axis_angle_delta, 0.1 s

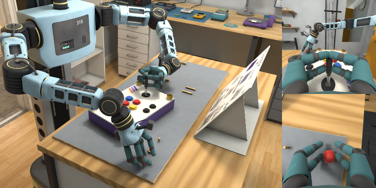R 695 -203 39, 49 18 -85, 35 -94 0, 27, tips 18 -22 131, 19 21 131, -19 23 131, -19 -22 131. L 481 56 136, 6 -100 6, -100 -6 2, 0, tips 18 6 108, 19 -7 108, -19 -13 108, -19 13 108. Base. Camera 1082 -743 679, -52 68 -52, 78 63 3

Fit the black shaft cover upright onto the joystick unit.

right position: 0.0 0.0 0.0; gripper: 2.8; thumb: 0.0 0.0 0.0; index: 0.0 0.1 0.1; middle: 0.0 -1.8 -0.6; ring: 0.0 1.7 -0.5
left position: 0.0 0.0 -0.5; thumb: 0.0 -0.1 -0.1; index: 0.0 0.3 -0.2; middle: 0.0 0.3 -0.2; ring: 0.0 -0.3 -0.2
